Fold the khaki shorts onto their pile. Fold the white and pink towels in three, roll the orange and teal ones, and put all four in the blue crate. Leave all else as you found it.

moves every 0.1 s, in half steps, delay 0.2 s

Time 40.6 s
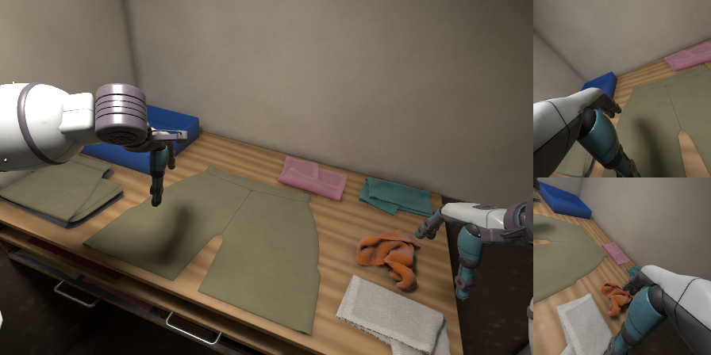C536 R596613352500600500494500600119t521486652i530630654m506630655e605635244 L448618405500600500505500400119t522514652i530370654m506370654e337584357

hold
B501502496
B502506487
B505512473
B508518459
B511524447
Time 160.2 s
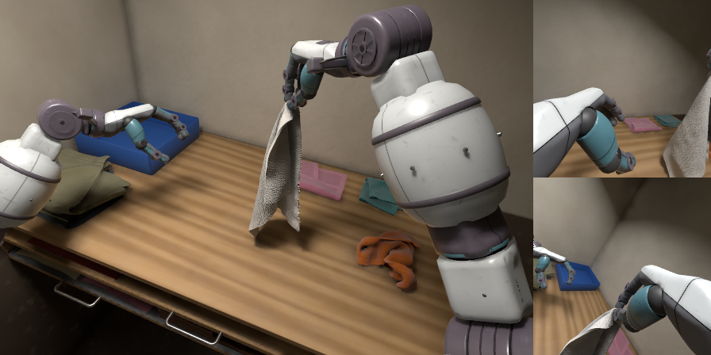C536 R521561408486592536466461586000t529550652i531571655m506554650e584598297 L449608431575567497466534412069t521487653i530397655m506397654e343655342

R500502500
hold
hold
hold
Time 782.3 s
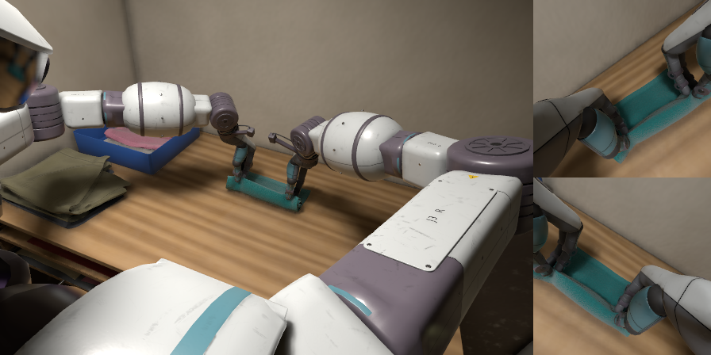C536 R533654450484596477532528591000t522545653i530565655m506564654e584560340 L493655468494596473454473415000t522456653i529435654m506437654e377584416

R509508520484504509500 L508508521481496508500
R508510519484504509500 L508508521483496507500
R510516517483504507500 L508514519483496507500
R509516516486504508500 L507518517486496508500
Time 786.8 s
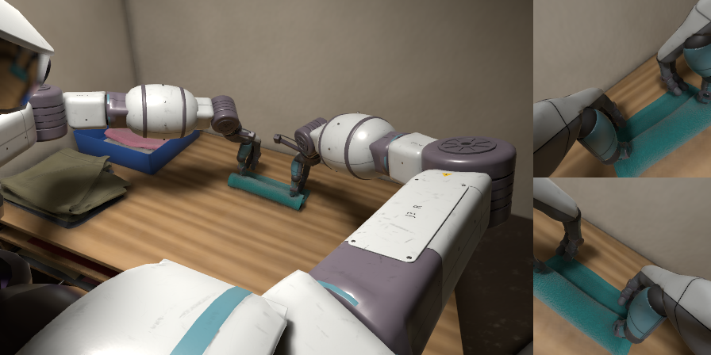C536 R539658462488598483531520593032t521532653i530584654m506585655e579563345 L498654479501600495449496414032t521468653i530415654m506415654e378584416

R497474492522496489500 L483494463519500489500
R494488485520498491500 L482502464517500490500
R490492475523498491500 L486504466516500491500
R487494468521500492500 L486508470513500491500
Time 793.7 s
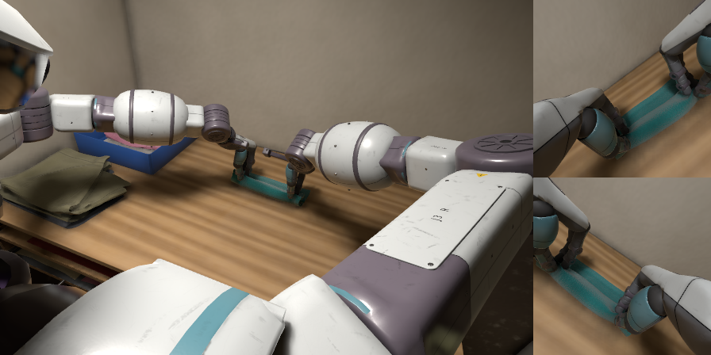C536 R535655454495600498529503596000t521544654i529564655m505564654e586556338 L495656473502600495449497414006t522459654i530434655m505432654e372584415

R513498525481504508500 L510498525483496507500
R511500526484502509500 L510500525481496508500
R513504525484502509500 L510504525481498508500
R511506526484504509500 L512506524483496507500
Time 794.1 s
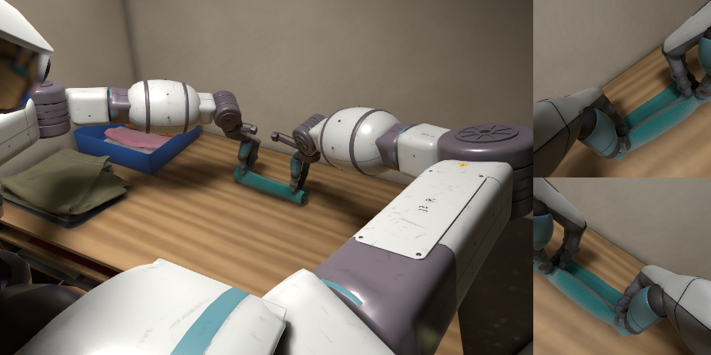C536 R537653459489598485531518593000t521544654i530564655m506564654e581556343 L497654478497598482452483414005t521459654i530434655m506433654e381582417

R513506525483504507500e465518534 L510508525483496507500
R510510525483504507500e464520535 L510508525483496507500
R512510524486504508500e464522535 L510510525484496509500
R511514522486504508500 L509514520486496508500
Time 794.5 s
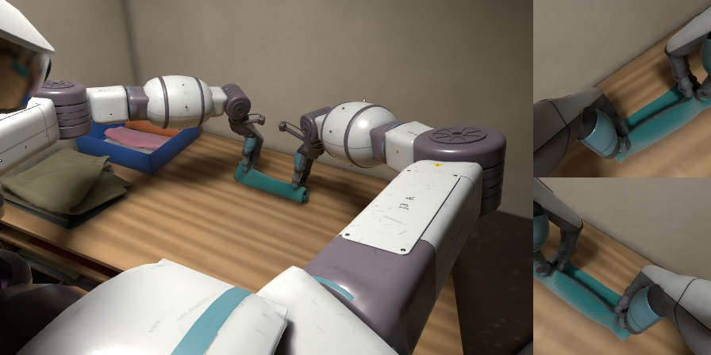C536 R540654464482595473532531590000t521544654i530564655m506563654e575561349 L499655482493595468455469416005t521459654i530434655m506433654e393582418

R511512522486504508500 L509512520485496506500
R510518517486504508500 L507518517485496506500
R508522514487504506500 L506522513487498506500
R505514514491502504500 L505516511491498504500
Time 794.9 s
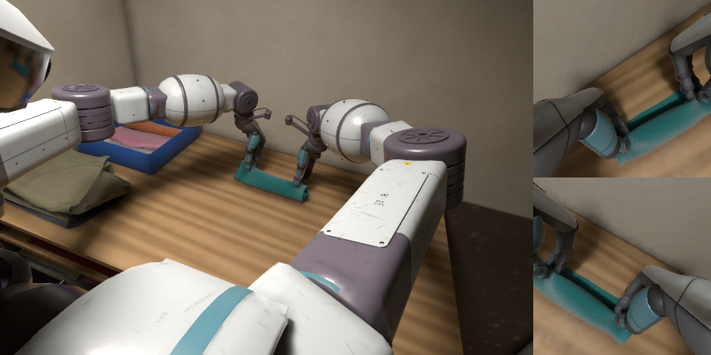C536 R542656468475590464532543584000t521544654i530564655m506563654e567566356 L501657487490590457460457419005t521459654i530434655m506433654e407583417

R502510506494500502500 L503510508494498502500
R501508502496500501500 L500506503497500502500
hold
hold
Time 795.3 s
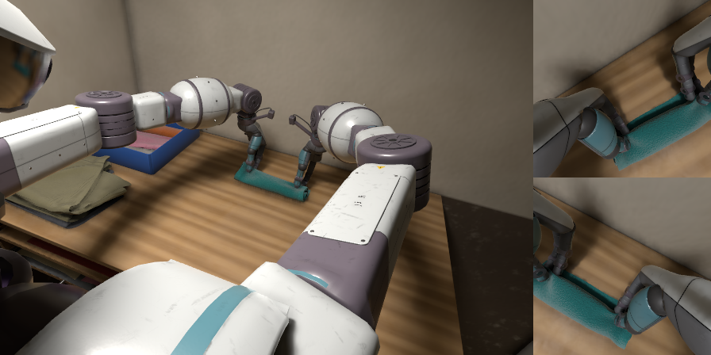C536 R543659471471586458532550580000t521544654i530564655m506563653e560572361 L502660489488586450462449423005t521459654i530434655m506433654e418585415

hold
hold
hold
R498498497503500500500t501514496i500491497m500499500 L499500496502500499500t501485496i500508497m500503499
R497496492504500499500t501506498i500500499m500506501 L496498491506500498500t501493498i500499499m500496500
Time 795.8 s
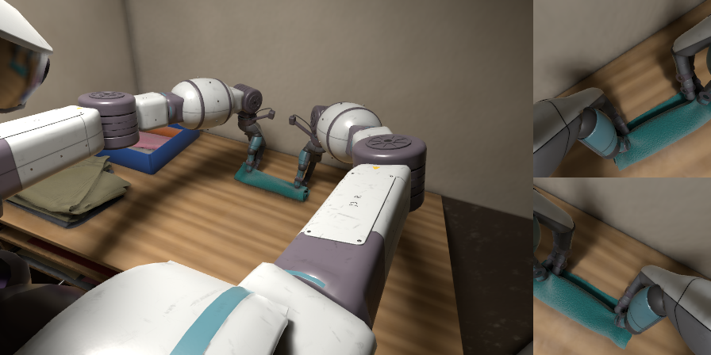C536 R543659471471585456532551580000t521544654i530564655m506563653e559572362 L502660489487585449462449423005t521459654i530434655m506433654e420585415

R498498497505498497500t500494499i500514501m500515501 L495498493508502497500t500504499i500487500m500487500
R500500503507498495500t500488499i499519500m501514499 L500498500506502498500t500509500i500482501m500485500
R504502509508498497500t500486499i499521499m500518500 L505502507505502497500t500511500i500484500m500485500
R508502511508498497500t500491500m500510500 L507504510505502497500m500492500
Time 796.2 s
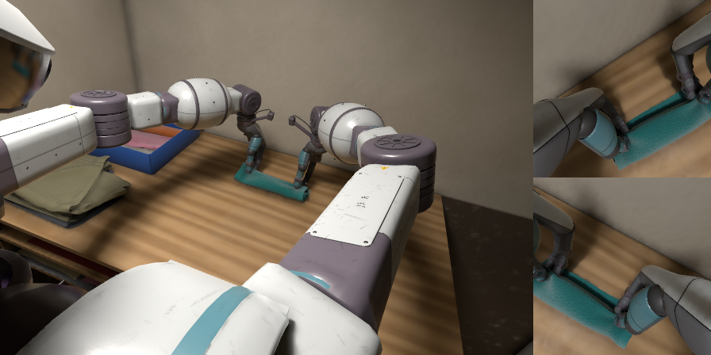C536 R542659470472587458532549581003t521544653i530566656m506568654e561571360 L502660488488587453461452421009t521459654i530430655m506429654e414585416

R505502511508498497500i500505499m500506501 L505504511508502497500t500503499i500497499m500497500
R503502510511498495500i501500500 L504502509512502496500i500500499e483494504
R503500508514498492500 L504500509515502494500t500499500i500501500
R500498507516496491500t500501500 L503498508517502493500
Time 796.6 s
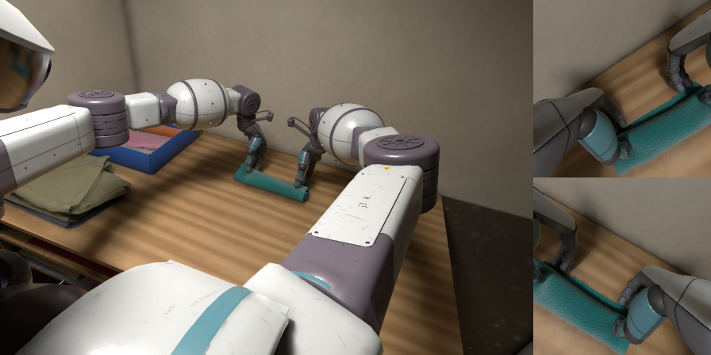C536 R543660472475589463532544584034t521531653i529586655m506584654e562571359 L503661490489589456459456420034t521469653i530415655m506415654e413585416

R503500508514496492500 L503500508515504494500
R504502509514498492500e513484491 L504502509515504494500
R505502511513498494500 L505502511514502495500
R504500509511498495500 L504502509511502495500
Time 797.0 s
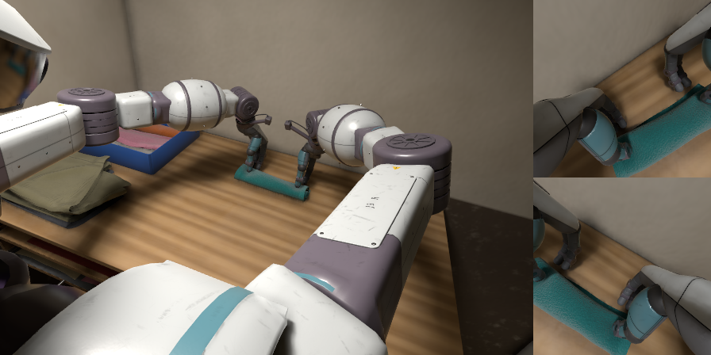C536 R544659474481594471532534588033t521531653i530585655m506585654e566569357 L503661492492594466457466417033t521469653i530415655m506415654e407585417

R503500508509498496500 L503500508509502496500
R503500508508498497500 L503502508508502497500
R503500508 L503502508
R503502505503500498500 L502502506503500498500
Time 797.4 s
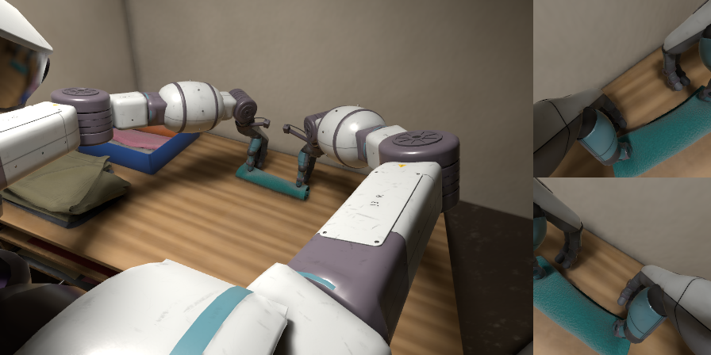C536 R545660477486597479532524592033t521531653i530585655m506585654e567567356 L505661494494597475454476415033t521469653i530416655m506415654e404585417

R502502503
Lt500498499
hold
hold
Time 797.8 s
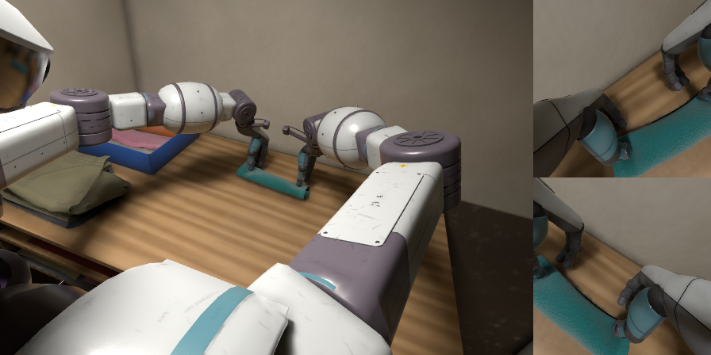C536 R546660478487597482531521593033t521532653i530585655m506585654e568567356 L505661495496597478453479414033t521469653i530416655m506415654e403585417

Lt500499500
R500498500502500499500
R502494499505498497500
R502484496511498495500
R501476492517496493500
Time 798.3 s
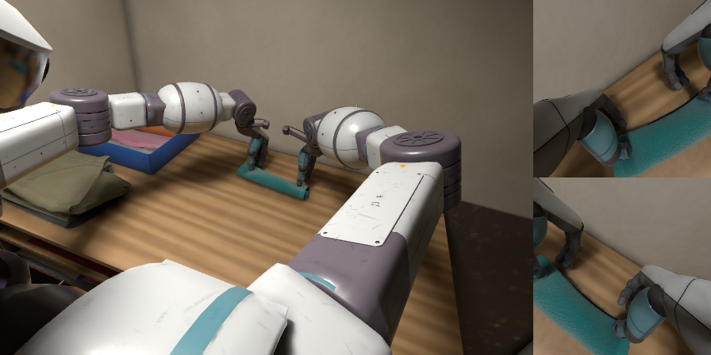C536 R546660478487598482532521593033t521532653i530585655m506585654e568566356 L505661495496597478453479414032t521468653i530416655m506415654e403585417

R498472487522496489500
R494474482524496488500e532460470
R490482475523498491500e533464467
R484488467521498492500
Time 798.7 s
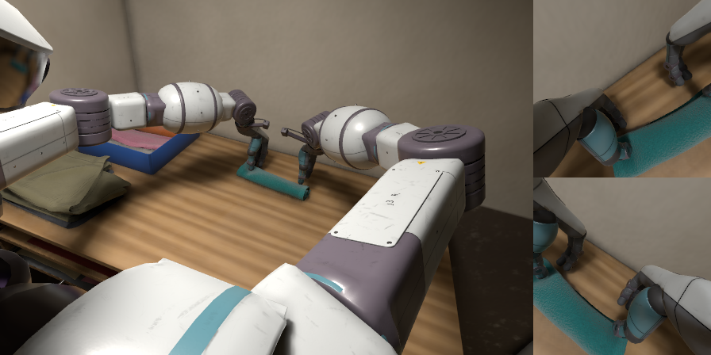C536 R546655477493600494530508595033t521532653i530585655m506585654e573561351 L505661495496597478453479414032t521468653i530416655m506415654e403585417

R482496461521500492500
R484502460523500494500
R486510466521500495500
R491518477517500496500
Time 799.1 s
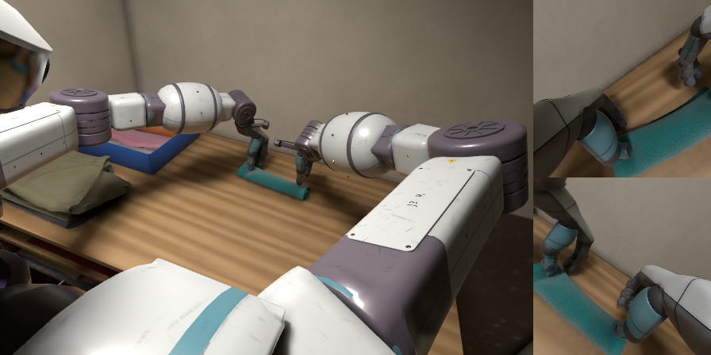C536 R544652472499600508529492595033t521532653i530585655m506585654e581556343 L505661495496597478453479414032t522468653i530416655m506415654e403585417

R495520493509500496500e509522491 L501502502
R503520508505500497500e498514504
R505518514e493510507 Lt500500501
R507510517498500501500e491504509
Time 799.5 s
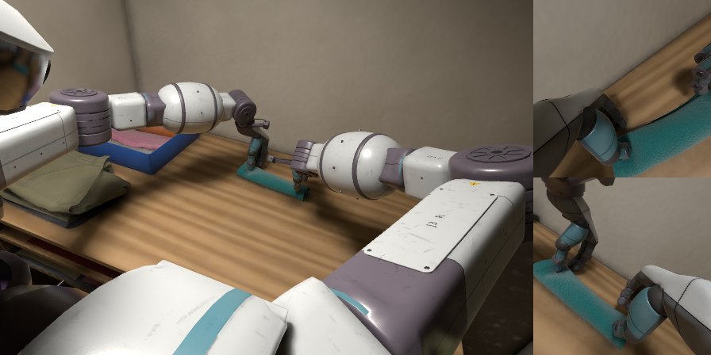C536 R542654467503597523528477593032t521532653i530585655m506584654e586561338 L505661495496597478453479414032t521468653i530416655m506415654e403585417

R508504519497500502500e488496514
R511506519494500502500
R511504522492500503500
R510500525492500503500 Lt499500499
